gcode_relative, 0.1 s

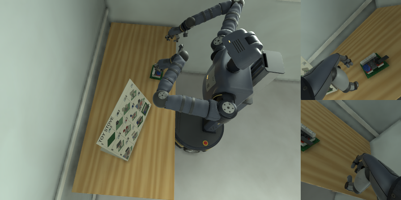R 371 -439 101, 0 0 -100, 100 -7 0, 14, tips 17 27 107, 18 67 108, 7 44 74, -9 40 66, -21 39 60. L 412 -116 152, 0 0 -100, -100 9 0, 55, tips 14 -11 124, 23 -82 126, 7 -81 125, -10 -40 66, -22 -40 59. Base. Camera 429 631 1186, 3 -43 -90, -99 -14 4

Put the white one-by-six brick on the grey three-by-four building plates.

T1 G91 G1 X0.0 Y0.0 Z0.0 A0.0 B0.0 C0.0 S14.0
T2 G91 G1 X-6.4 Y7.2 Z3.5
